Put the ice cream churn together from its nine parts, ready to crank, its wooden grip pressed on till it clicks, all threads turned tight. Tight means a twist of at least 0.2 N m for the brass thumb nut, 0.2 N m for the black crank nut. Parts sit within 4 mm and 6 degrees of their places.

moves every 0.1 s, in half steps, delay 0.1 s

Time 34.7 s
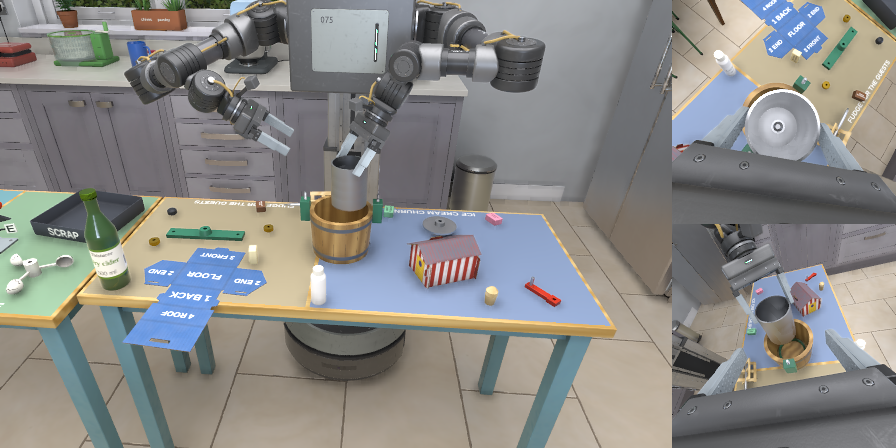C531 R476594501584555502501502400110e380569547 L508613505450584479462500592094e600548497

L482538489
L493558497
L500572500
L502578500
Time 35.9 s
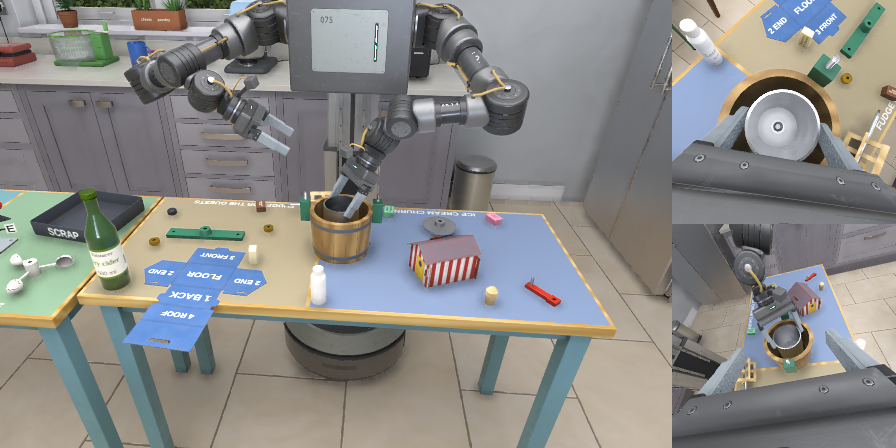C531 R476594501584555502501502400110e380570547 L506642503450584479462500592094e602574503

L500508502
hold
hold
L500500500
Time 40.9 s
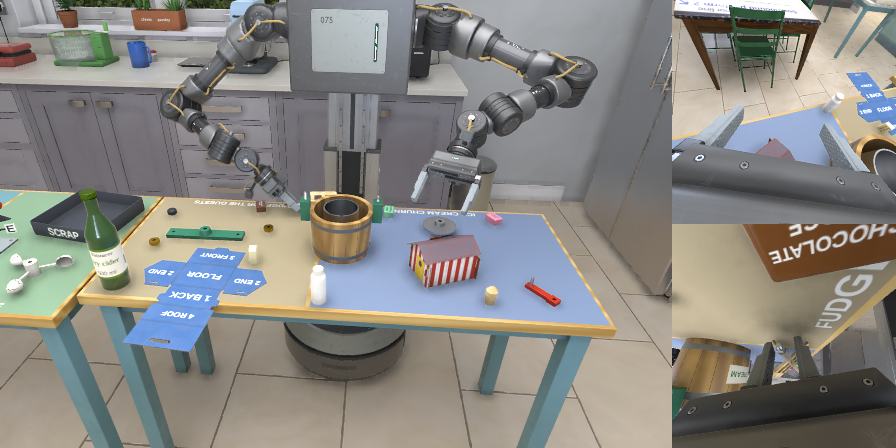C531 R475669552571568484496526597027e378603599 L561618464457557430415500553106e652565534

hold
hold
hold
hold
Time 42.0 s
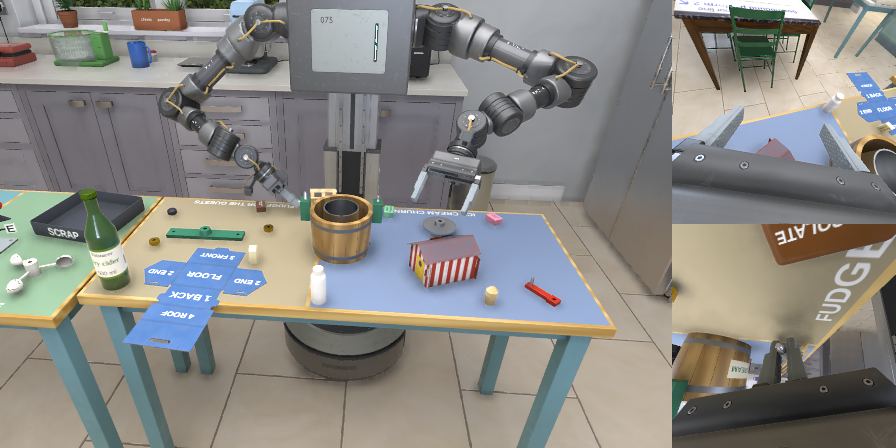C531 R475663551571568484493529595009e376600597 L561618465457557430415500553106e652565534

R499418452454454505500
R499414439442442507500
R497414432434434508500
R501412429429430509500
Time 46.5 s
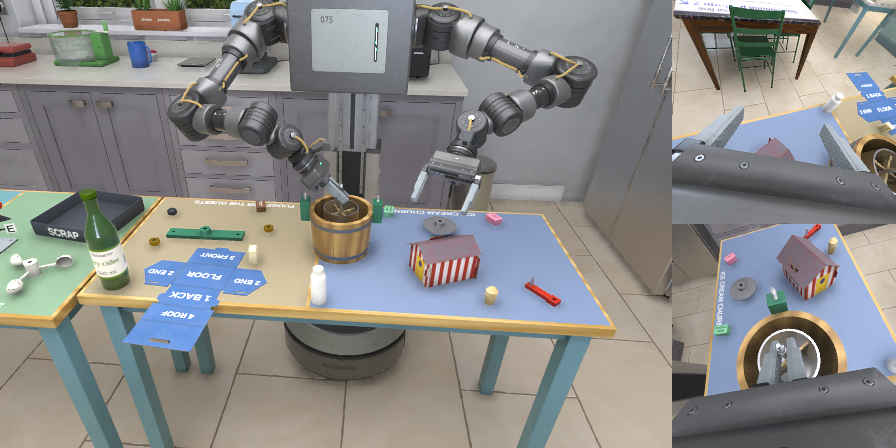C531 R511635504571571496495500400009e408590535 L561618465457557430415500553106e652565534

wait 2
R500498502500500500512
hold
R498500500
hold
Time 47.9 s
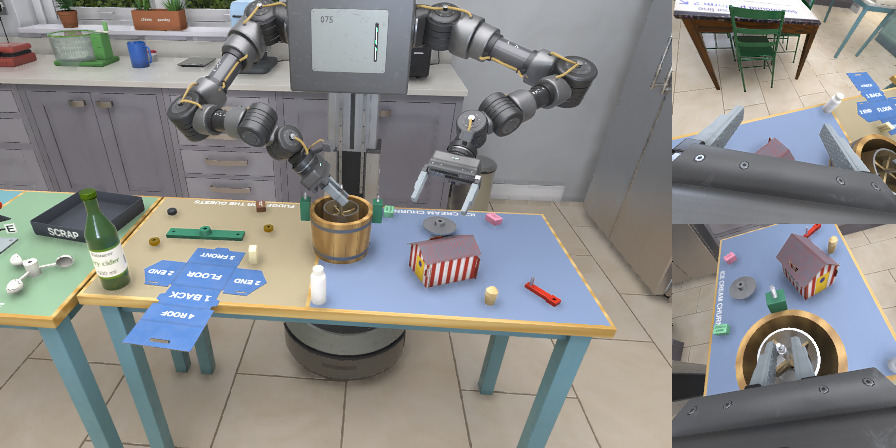C531 R511636504571571496495500400021e408590535 L561618465457557430415500553106e652565534

R492482501 L516514524502504500460
R480466499498504500500 L531528546504506497460
R467454495498510498500 L545540566504510497460
R447452486497520496500 L553548579503514495464
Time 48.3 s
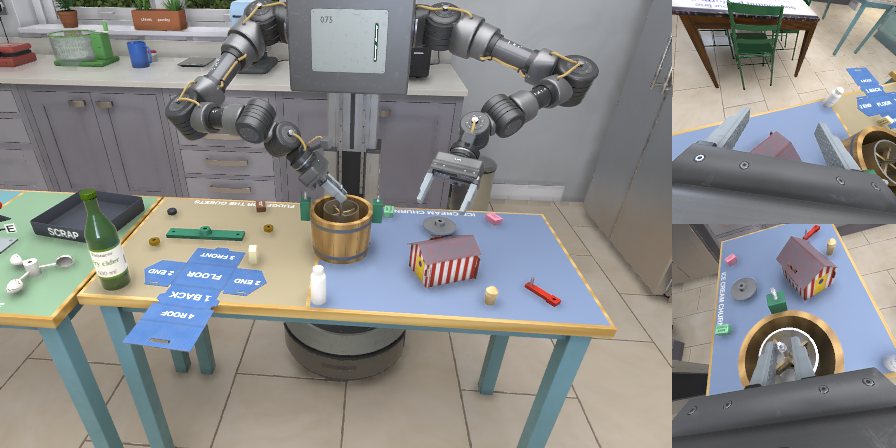C531 R507630503571570493491499400021e404587536 L567623472455559434417500556069e657565542

R428456479497530496500 L554550585503514495500
R408462470497544494500 L552550587503514495500
R395468462497552492500 L548550590506514497500
R386474457495556493500 L543550594506514497500
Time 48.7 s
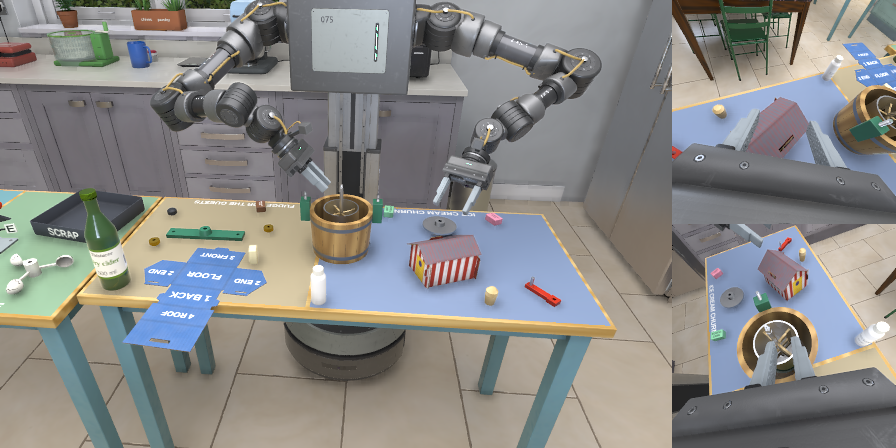C531 R493623498569568476469498405021e389585546 L576632487451562439423501563059e665562556

R384478457495558493500 L538550597504514497500
R386482459495558493500 L530552599503514495500
R384486457495558493500 L524554600505514495500
R382490458493558493500 L514554601505514495500
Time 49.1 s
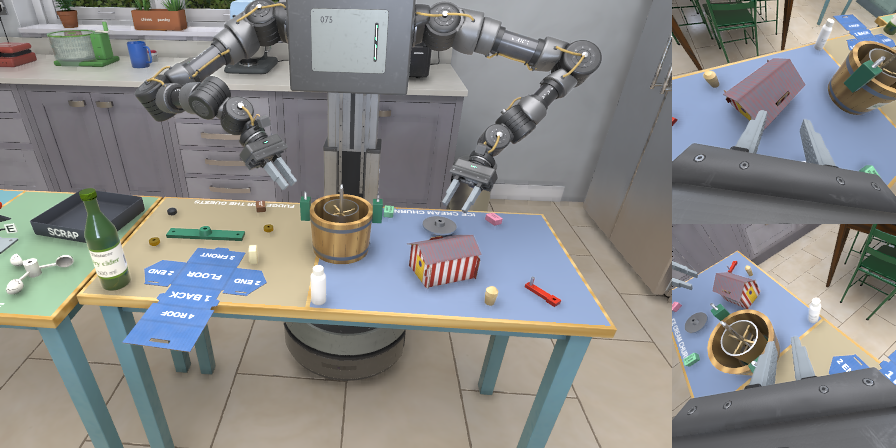C531 R467618489555563445431498428021e377583561 L584644509446566447430501571048e669560565

R380496460493558493500 L510554600505514495500e502506516
R387500463495554493500 L502552593504514497500
R395502466495550495500 L501546583504512497500
R421502474497538496500 L500536563504510497500
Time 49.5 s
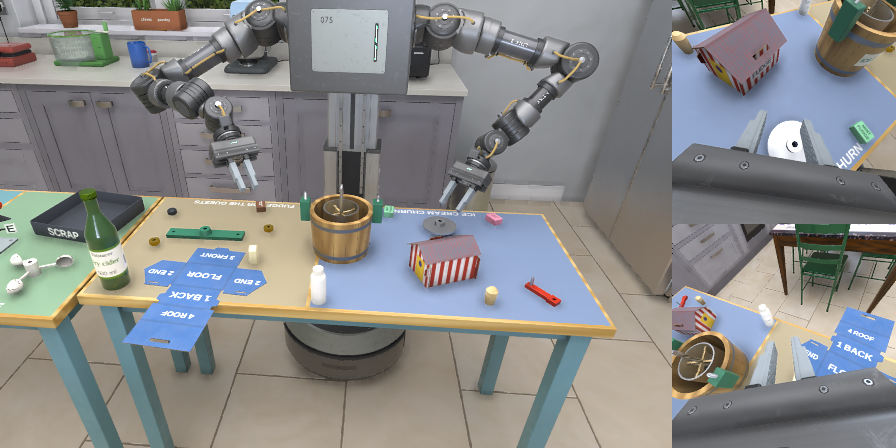C531 R447617482536559428411499455021e370582572 L585653526444568453436500577048e669562568

R451502485498524498500 L500522538
R477502494498512498500 L499512518
R491502497 L499504506
hold
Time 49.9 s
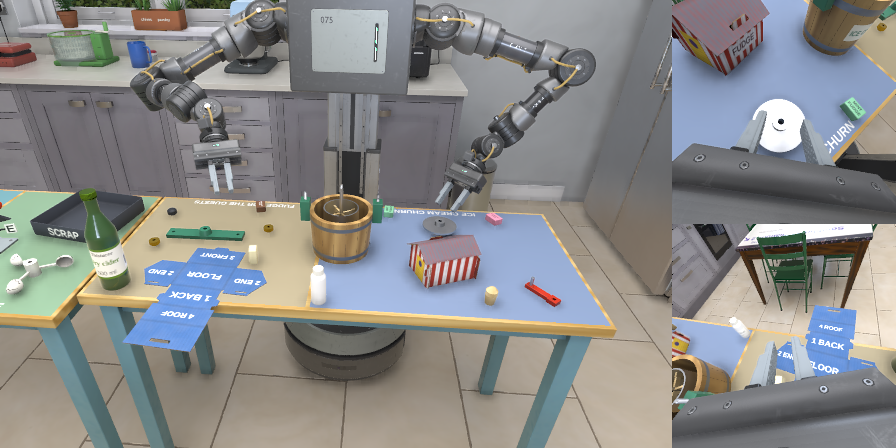C531 R438618479526557422405500469021e370582575 L585657533443569456439500579048e669564569

R500500500
hold
hold
L497508496
L493518493
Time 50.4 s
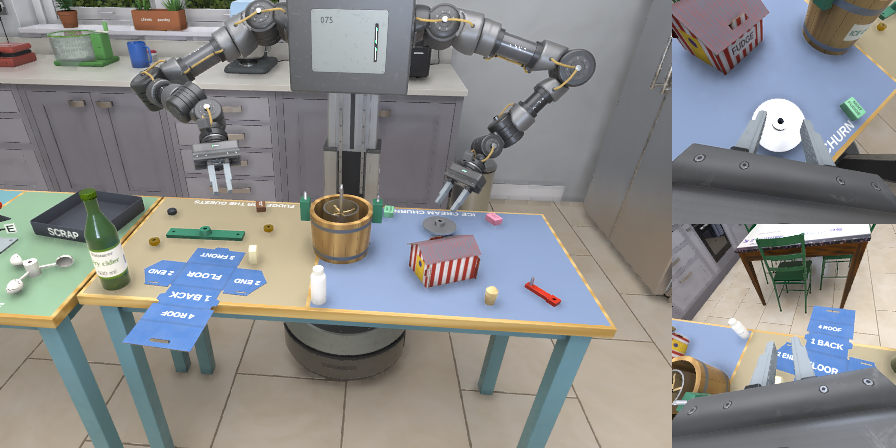C531 R437618479526557422405500469021e370582575 L585657533443569456439500579048e668564569

L488530490
L488538488
L486540488
L488536490
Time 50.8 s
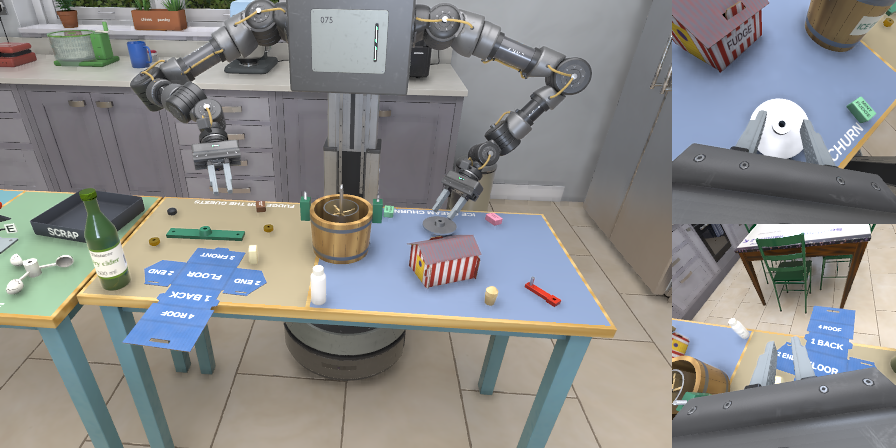C531 R437618479526557422405500469021e370582575 L582664531443569456439500579048e666571566

L493526493
L495516497
hold
L498502500
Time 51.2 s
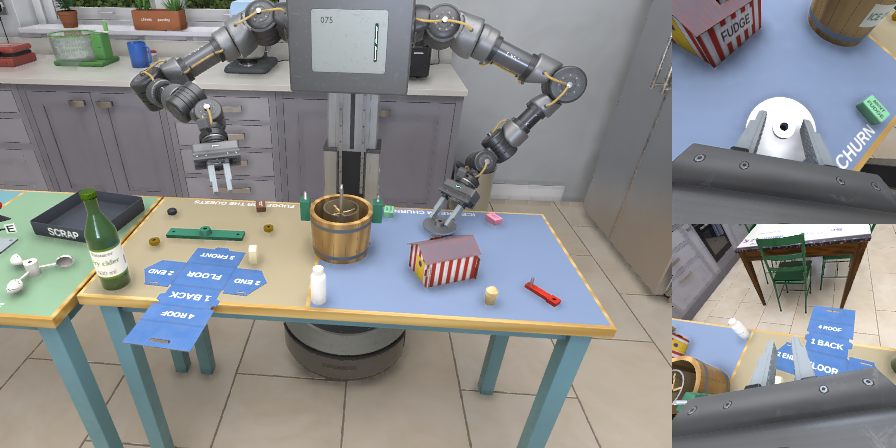C531 R437618479526557422405500469021e370582575 L581668530443569456439500579048e664574565

hold
L500500500500500500460
L500500500500500500460
L500500500500500500460
L500500500500502500460
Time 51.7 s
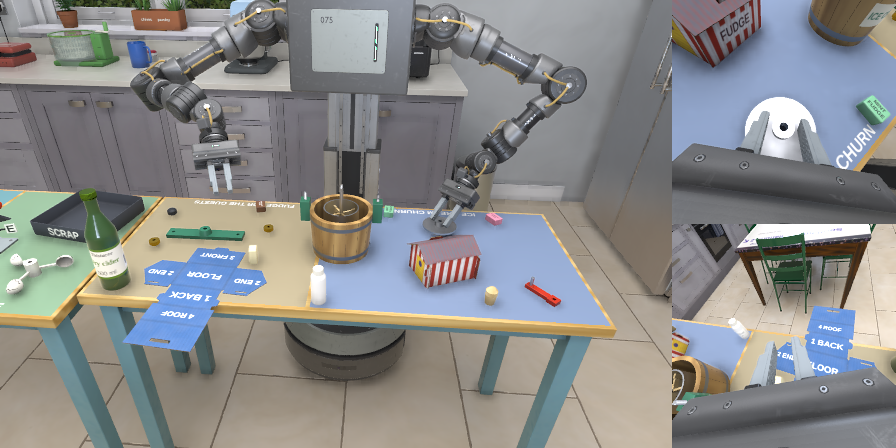C531 R437618479526557422405500469021e370582575 L581668530443569456439500579029e664575565

hold
hold
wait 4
L500486498
L499470494500502500500
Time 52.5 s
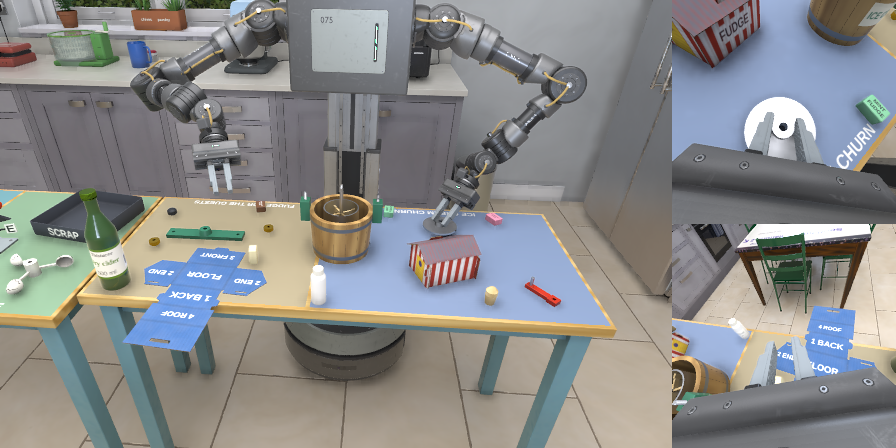C531 R437618479526557422405500469021e370582575 L581668530443569456439500580028e664574565

L499446482500508500500
L500428472500514500500
L495414458500518500500
L490412451500522500500
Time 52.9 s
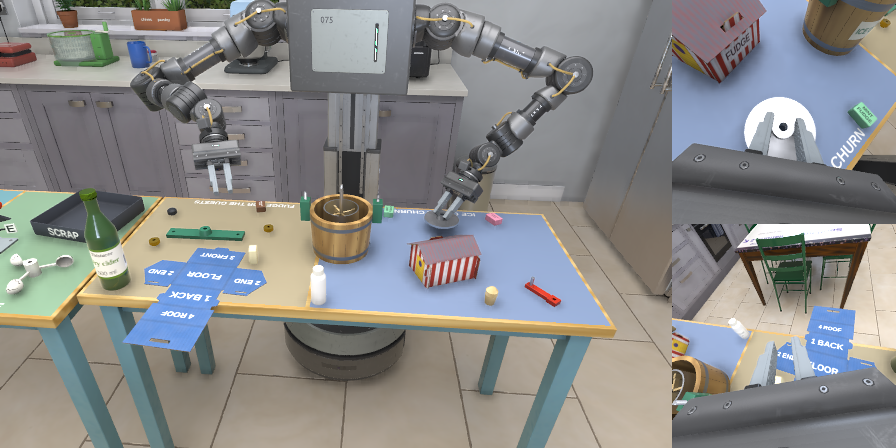C531 R437618479526557422405500469021e370582575 L581657526440569460445500583028e668564565

L479412447500524500500
L469416446500526500500
L457422446500526500500
L446428450500526500500
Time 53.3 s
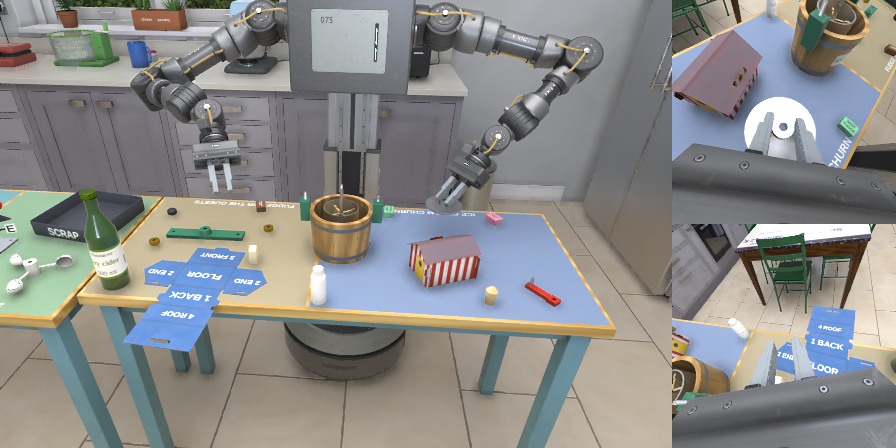C531 R437618479526557422405500469021e370582575 L576640515435570471459500591028e668557560

L432434454500526500500e473502429
L421442464500526500500e465504418
L413446473500526500500
L408452482500524500500
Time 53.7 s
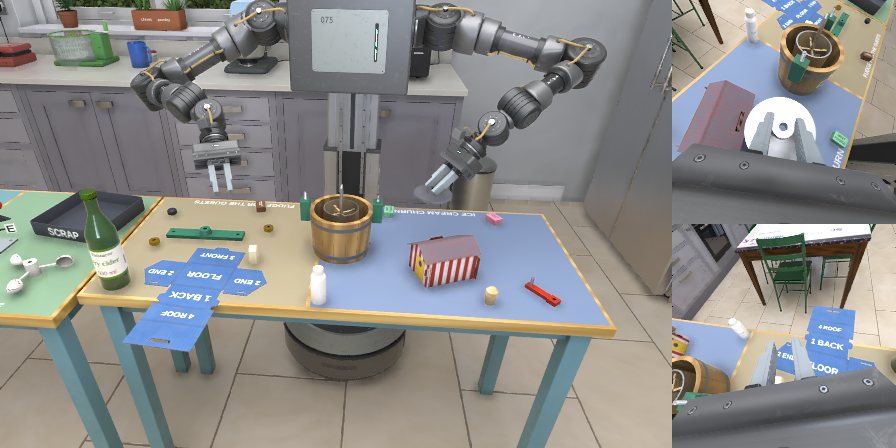C531 R438618479526557422405500469021e370582575 L562627507430570483477500597028e661558545

L402458495500524500500
L398462506500526502500
L400470520500526500500
L401476530500524500500
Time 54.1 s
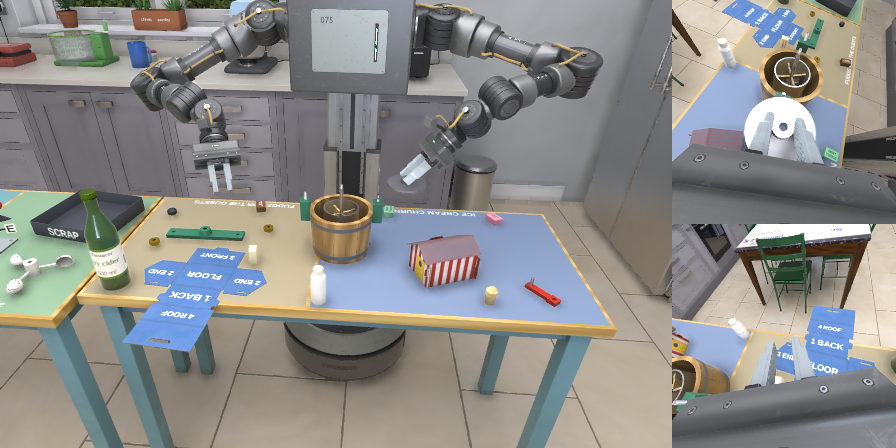C531 R437618479526557422405500469021e370582575 L543619506428569496494500600028e649560528

L407482541500524500500e426506429
L418486545500522500500e430504438
L439492538500516500500e445504456
L462496528500510502500
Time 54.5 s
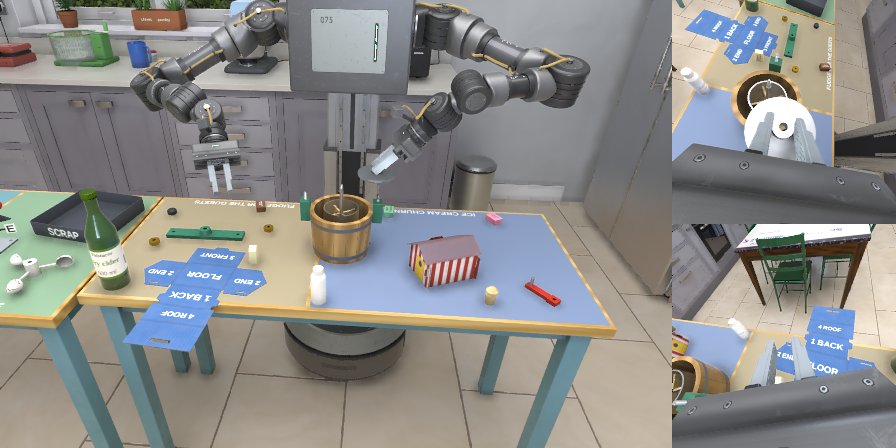C531 R437618479526557422405500469021e370582575 L525616514429570507510500600028e635562515

L484498515500506502500
hold
hold
hold
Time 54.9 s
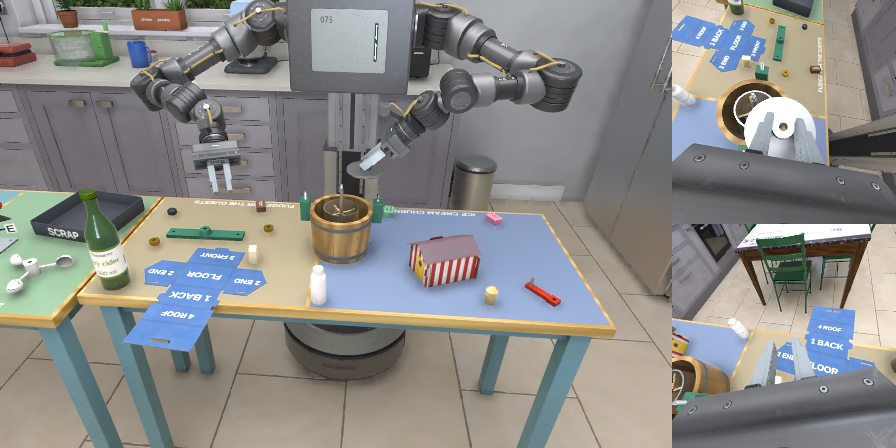C531 R438618479526557422405500469021e370582575 L522616517429569510513500599028e633562514

hold
L493500495
L486500490
L475498480
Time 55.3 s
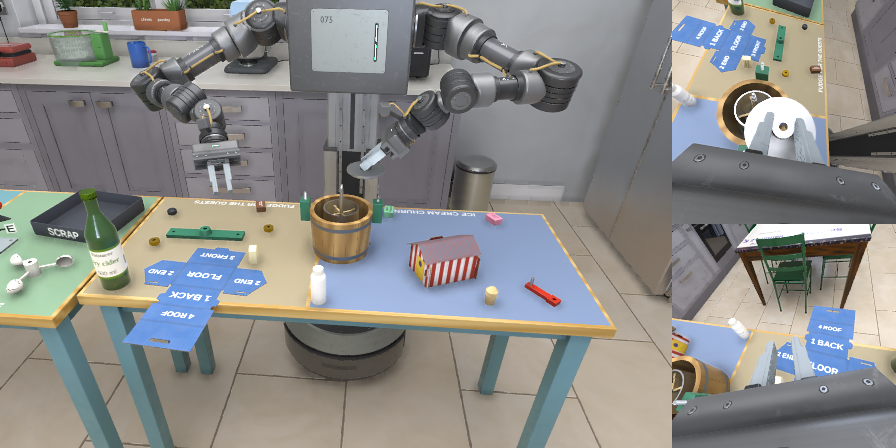C531 R437618479526557422405500469021e370582575 L521616516429569510513500599028e632563513

L463498471
L454500465
L450500463
L454502467
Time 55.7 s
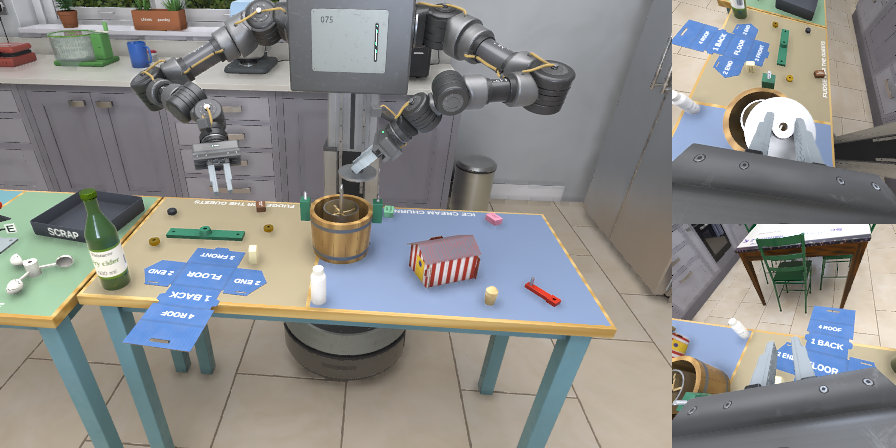C531 R437618479526557422405500469021e370582575 L513616510429569510513500599028e623563508

L463502471
L475506480
L484510486
L493518495
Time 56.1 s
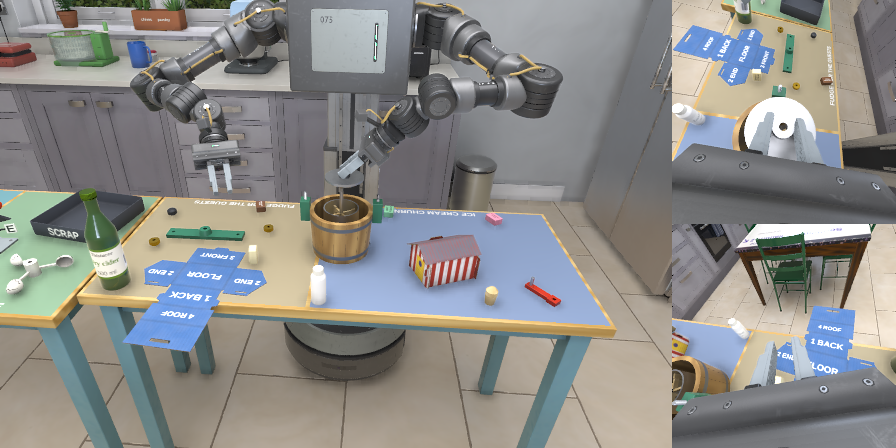C531 R437618479526557422405500469021e370582575 L506617504429569510513500599028e617564505

L497522496
L500524500
L500524500
L500526500
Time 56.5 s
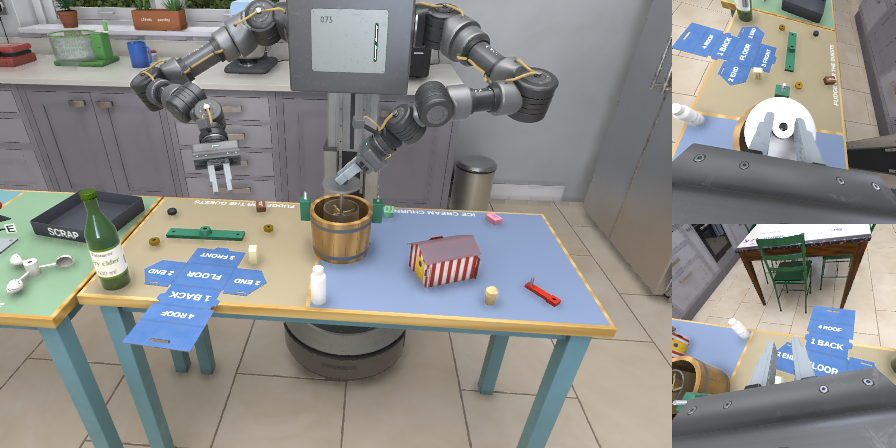C531 R437618479526557422405500469021e370582575 L506621504428569510513500599028e616567506

L500530500
L500538502
L500542500
L500544502
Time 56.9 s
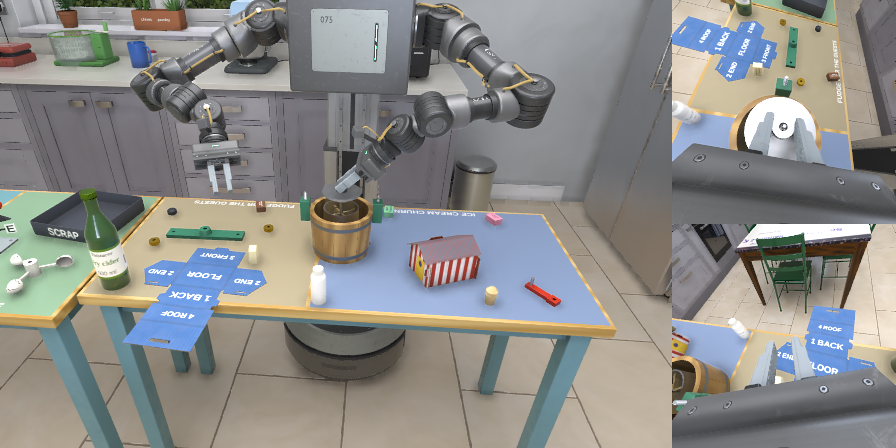C531 R437618479526557422405500469021e370582575 L506628504428569510513500599028e616572508

L500538500
L500530500
L500522500
L500516502
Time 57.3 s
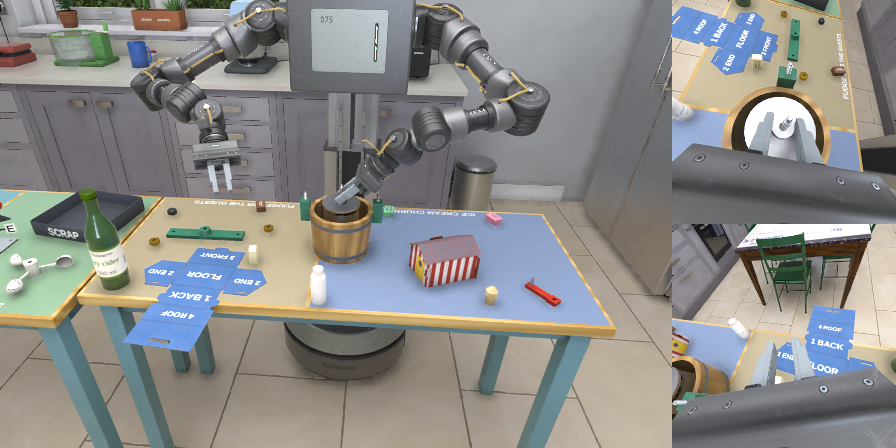C531 R437618479526557422405500469021e370582575 L505636504429569510513500599028e615576509

L500508500
L500502500
hold
hold
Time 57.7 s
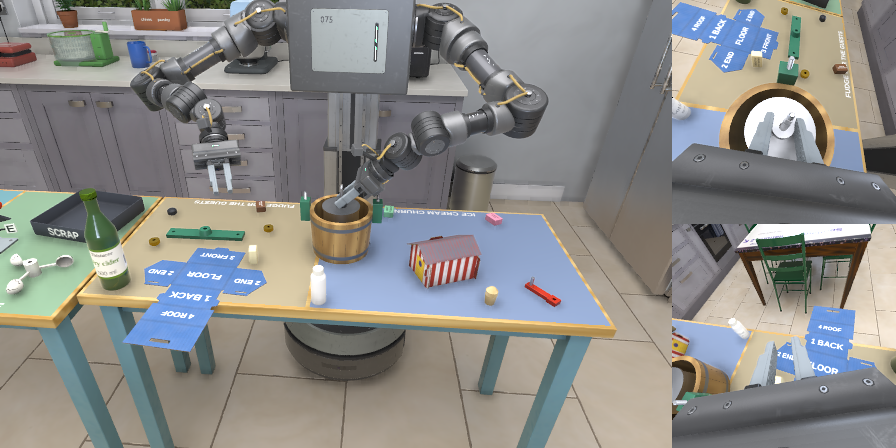C531 R437618479526557422405500469021e370582575 L505637504428569510513500599028e615577509

L500502500500500498512
hold
hold
hold
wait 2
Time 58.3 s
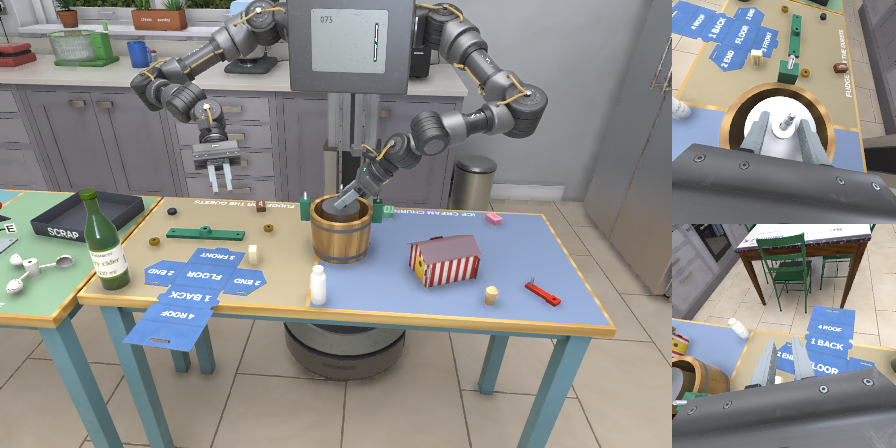C531 R437618479526557422405500469021e370582575 L505637504429570509513500599040e615577509

R493508509503492504534 L504492501
R485520523505482507500 L508482501e510484496
R470538543510466513500 L512466498e517472495
R459554561515452518500 L514450498e519466495
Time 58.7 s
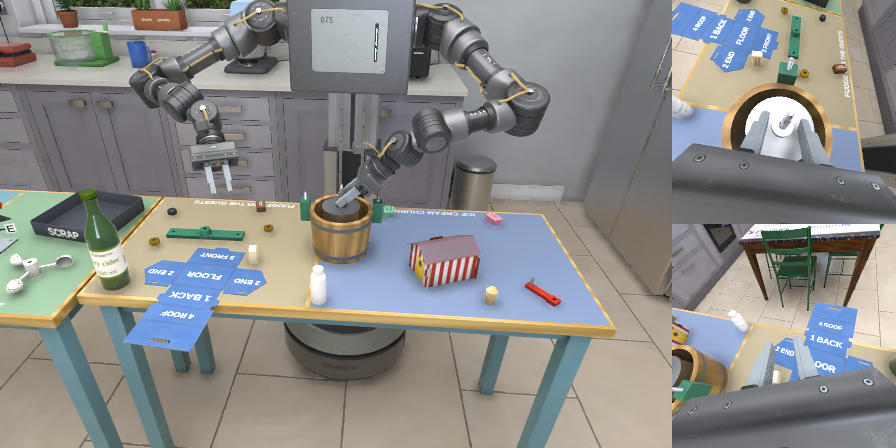C531 R435622484532561428409497458041e367579579 L507634504429570509513500599040e616574508

R450566571518442522500 L514434500e519458493
R447572575518438524500 L514424498e517452491
R447574575518438524500 L513420494500496502500e519448493
R447576573520438523500 L515420490500492502500e522450497
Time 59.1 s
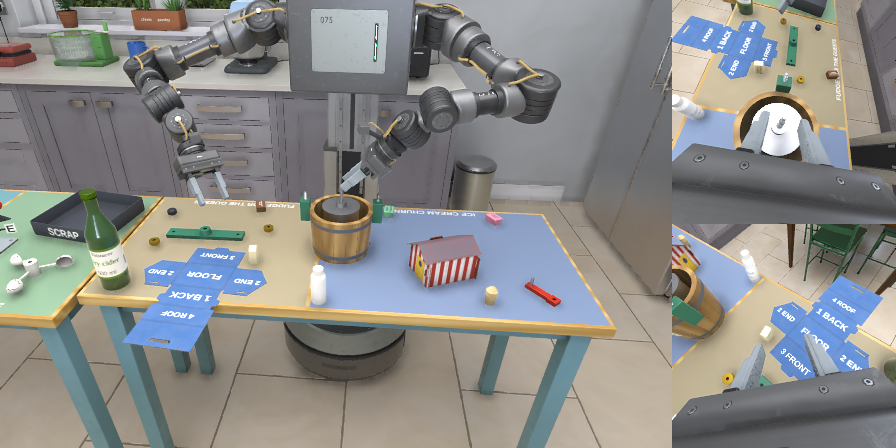C531 R423638500547576456439491421055e362572584 L510618503428569508511500599040e620565507

R448580571520438523500 L525428480500484502500
R450580569520438523500 L539440468499476504500
R454578566518442524500 L560458454497464505500
R458570557515448520500 L574474442497454507500
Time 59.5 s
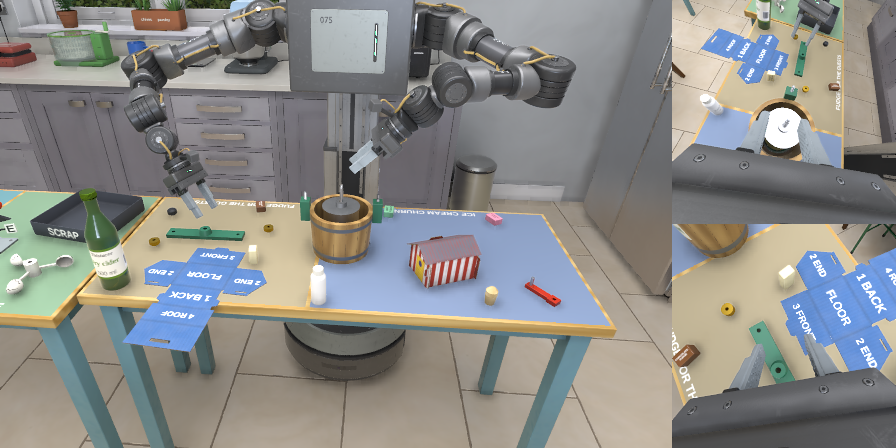C531 R414652512547586482473495404055e364572580 L517607497427568496496501600040e629558510

R470554541513460516500 L585488432497448507500
R480534525508474511500 L590498429497444509500
R490516512 L592506427495444509500
R495506507503496504500 L592514427495442507500
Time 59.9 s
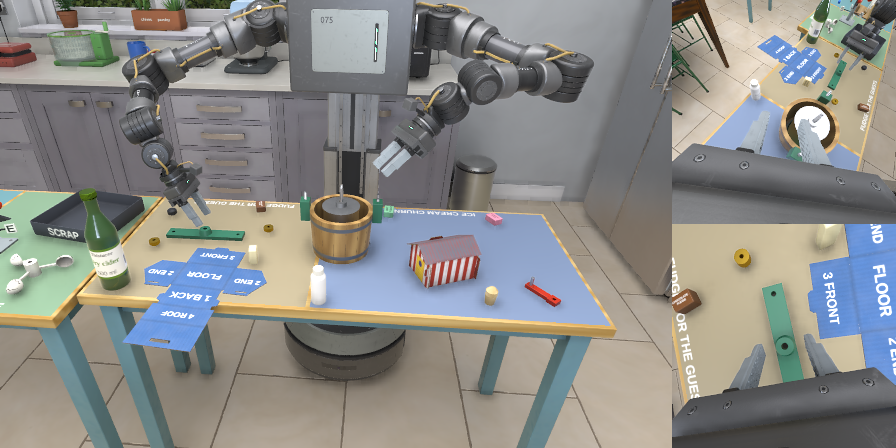C531 R409660518543590497493500400055e366573575 L534606483430564468459502591040e643559522

L590524431497442507500e544514550
L591534435497442507500e538518547
L588542440495446507500e527524542
L579544449495450507500
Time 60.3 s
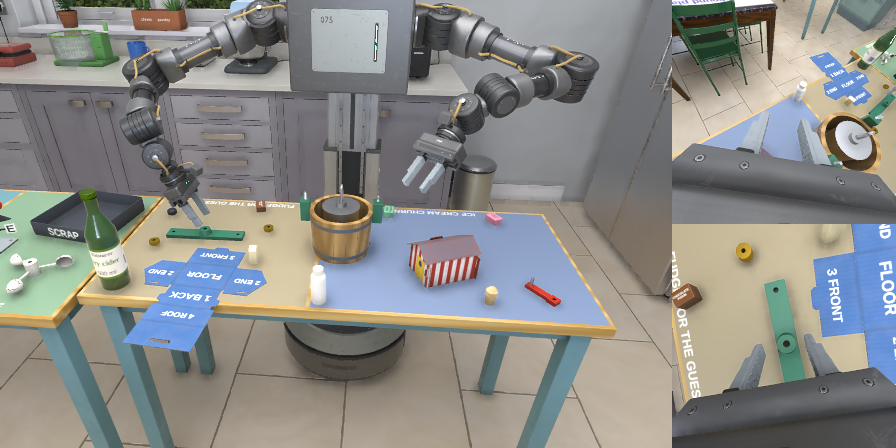C531 R409660518542591497493500400055e366573574 L554614469447559439425501566040e651563531

L557536465497462505500
L537526478498474502500
L517512489498488502500
hold
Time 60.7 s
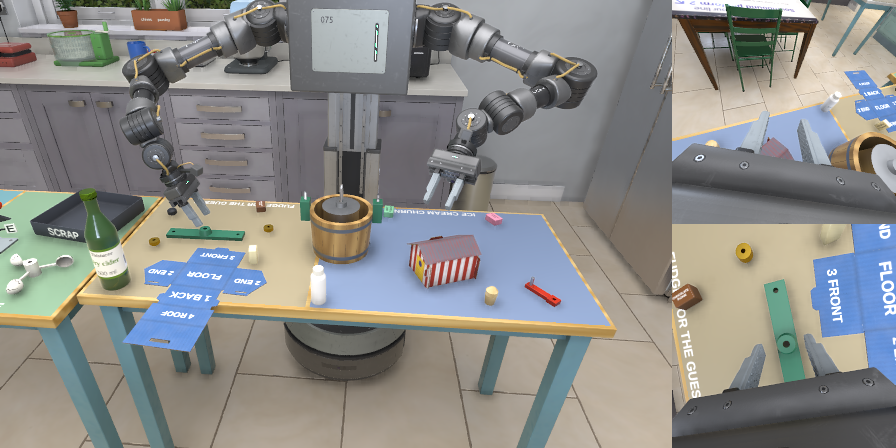C531 R409660518542591497493500400055e366573574 L561618465457557431415500553040e652567535

hold
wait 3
L498498500
hold
hold
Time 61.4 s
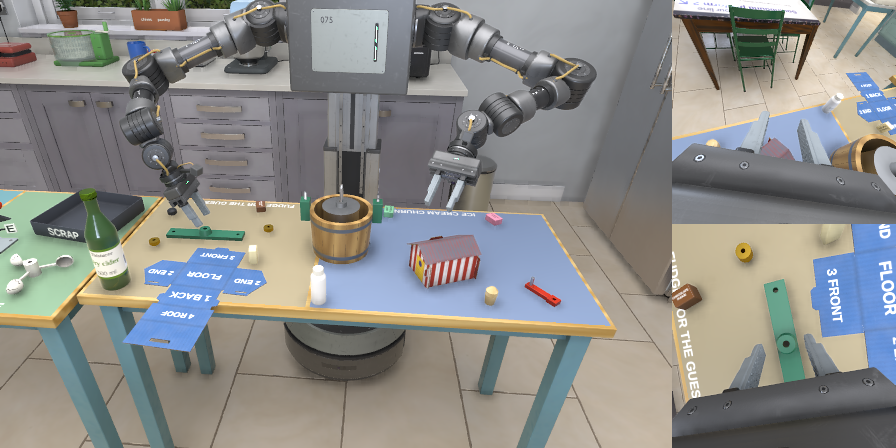C531 R409660518542591497493500400055e366573574 L561618465456557431415500553040e652567535

hold
R502510500
R504520499
R508534499
R510542498
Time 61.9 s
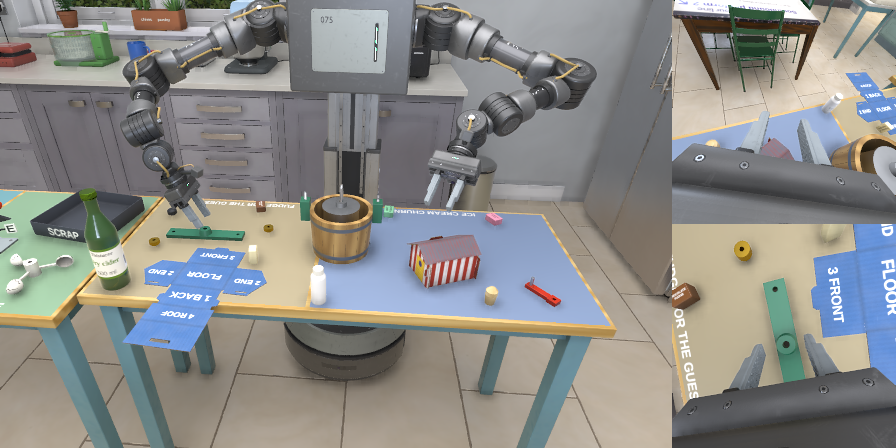C531 R410663518542591497493500400055e367575574 L561618465456557431415500553040e652567535

R510544498
R510538498
R506526501 L500500500
R504516499
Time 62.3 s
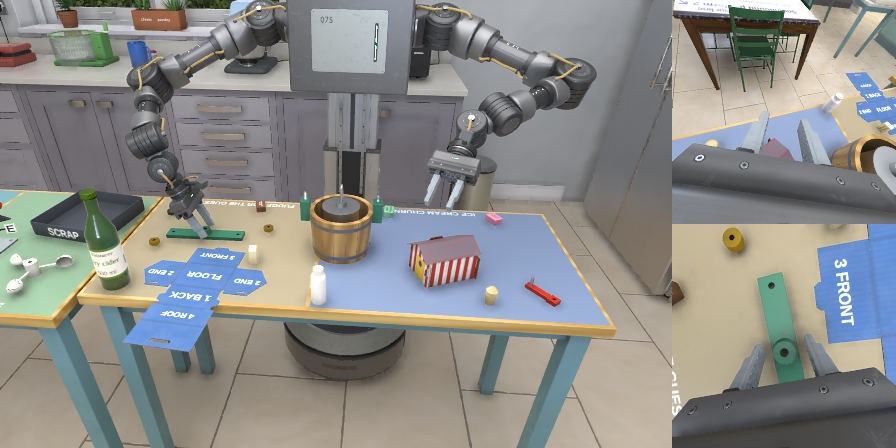C531 R412671518542591498493501400055e370580572 L561618465456557431415500553040e652567535

R502508500
hold
hold
R500498500500500500460
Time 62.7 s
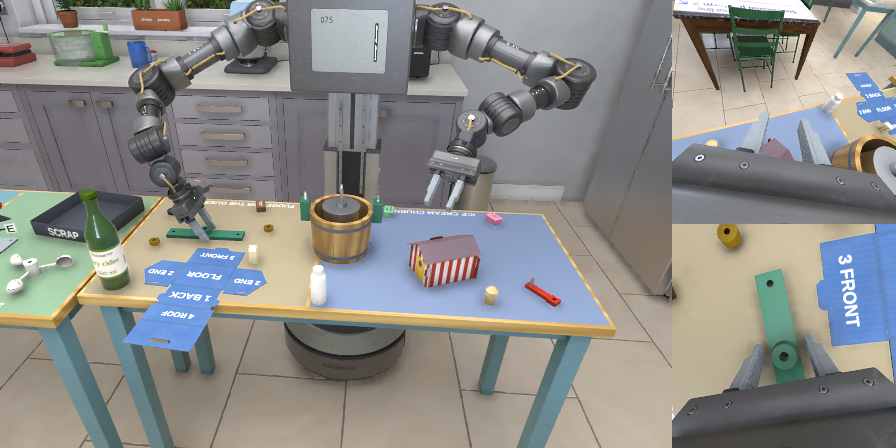C531 R412672518542591497493500400055e370580572 L561618465456557431415500553040e652567535

R500498500500500500460
R500500500500500500460
R500500500500500500460
R500500500500500500463
hold
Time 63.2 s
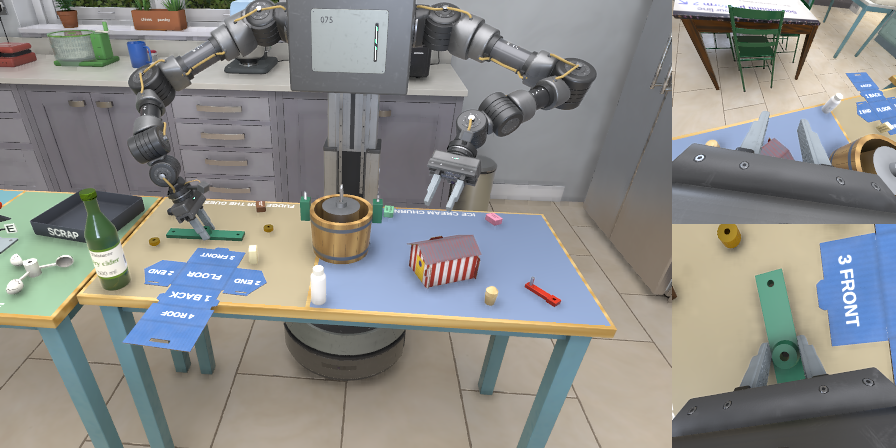C531 R412672518542591497493500400037e370580572 L561618465456557431415500553040e652567535

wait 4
R502486500
R506468501
R516438498
R526414498
R536400498
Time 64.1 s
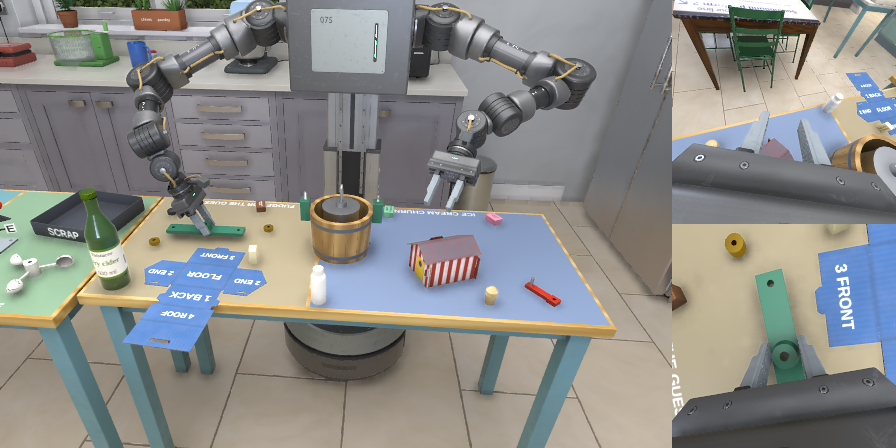C531 R415662517542591497493500400037e367576573 L561618465456557431415500553040e652567535

R548398499
R556400497500498498500 L500500500
R564406496e498462472
R574414496e504460459
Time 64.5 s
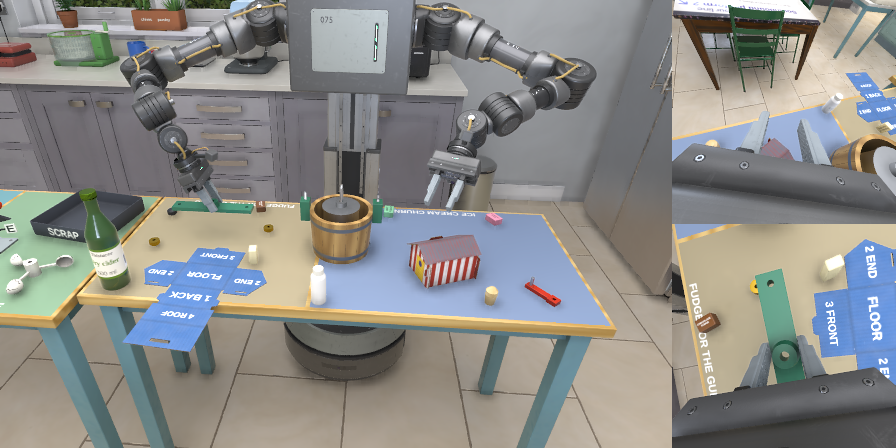C531 R424644517542591497494500400037e366569570 L561618465456557431415500553040e652567535

R584422495e512462448
R592430496e521470440
R598438495e528466431
R602446494e538466421
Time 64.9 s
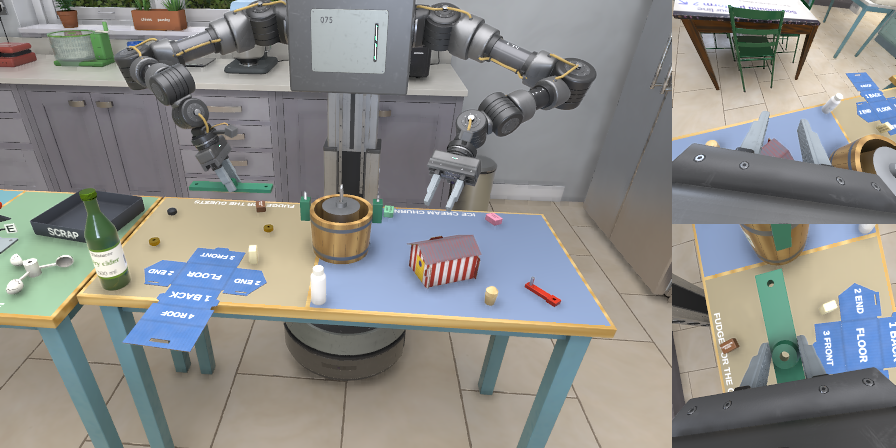C531 R441629516542591497494500400037e369562559 L561618465456557431415500553040e652567535

R604452494e548464416
R606460493e556476416
R611466495e568486415
R613474495e577478413
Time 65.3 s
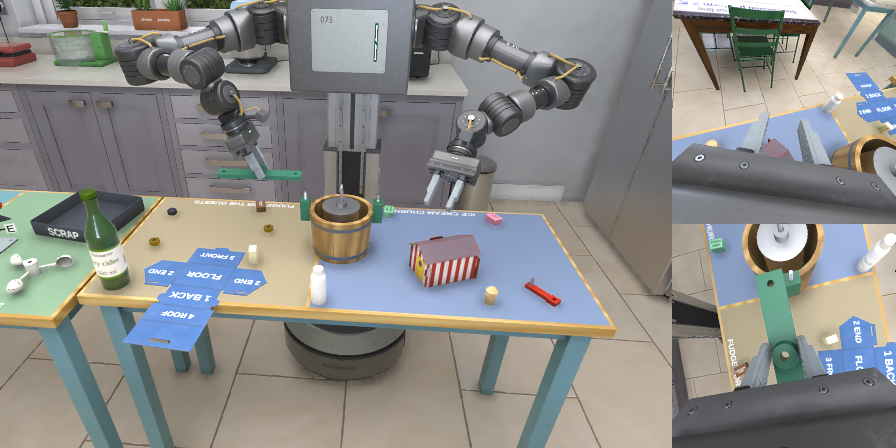C531 R462621515542591497494500400037e380557542 L561618465456557431415500553040e652567535

R613478495e584474416
R613486495
R613496495
R609502495
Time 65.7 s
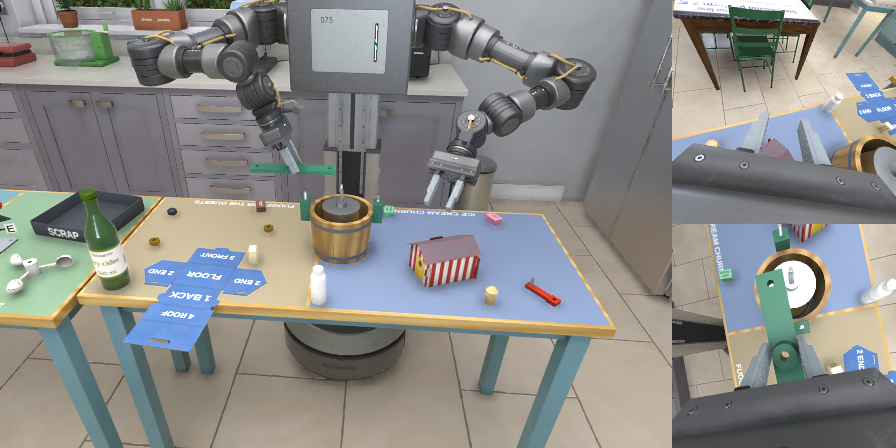C531 R487617514542591497494500400037e398554526 L561618465456557431415500553040e652567535

R601506496
R576508496
R548506499
R520502501
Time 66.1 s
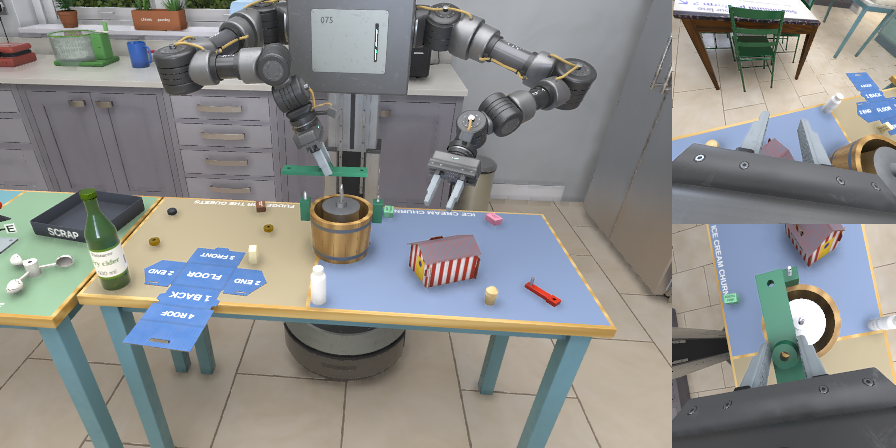C531 R503619513542591497494500400037e414557518 L561618464456557431415500553040e652567535

R504500501
hold
hold
hold
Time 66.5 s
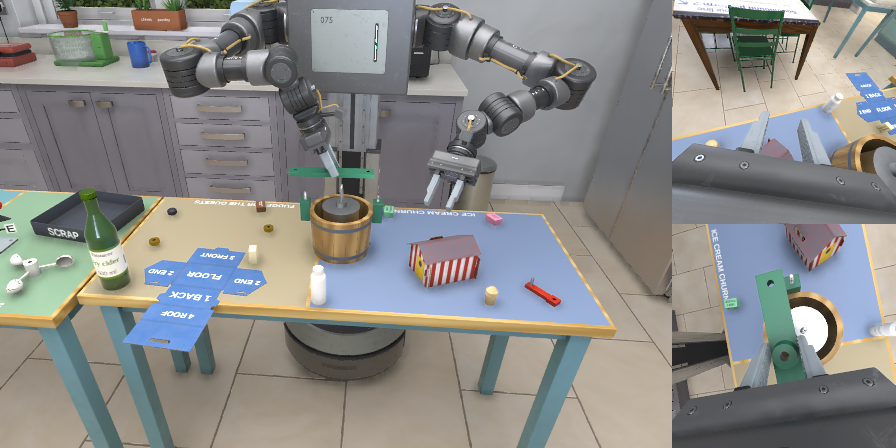C531 R504619513542591497494500400037e414557518 L561618465456557431415500553040e652567535

hold
R503498495
R508498489
R518498475
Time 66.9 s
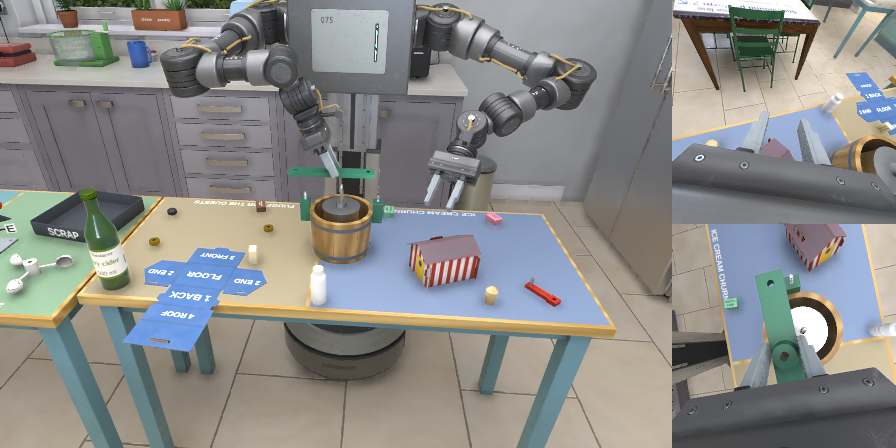C531 R505619512542591497494500400037e415557517 L561618465456557431415500553040e652567535

R525500466
R525504466500500502500
R522508470
R513510480
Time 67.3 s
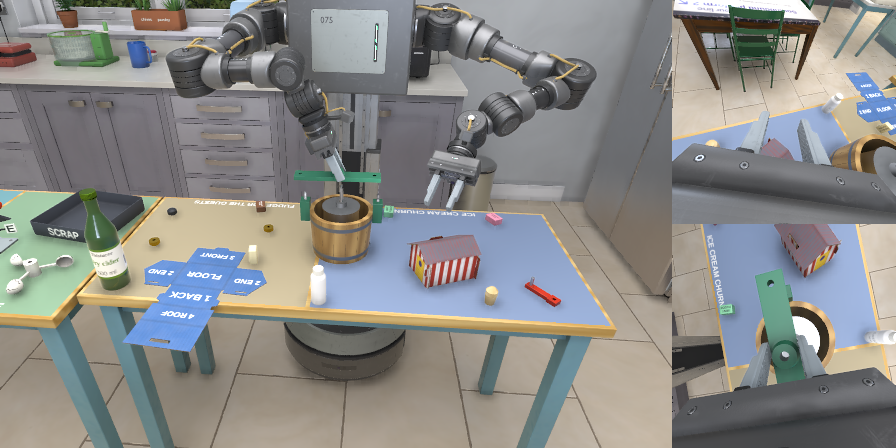C531 R510620505541591498494500400037e421557515 L561618464456557431415500553040e652567535

R507512491
R502514498
R500516500
R500518500
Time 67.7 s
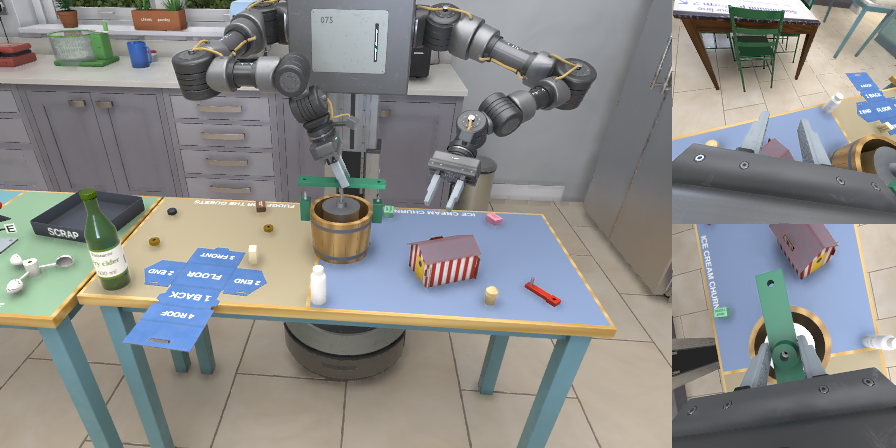C531 R511623504542591498494500400037e422559515 L561618465456557431415500553040e652567535

R500518500
R500516500
R498514502
R498512502
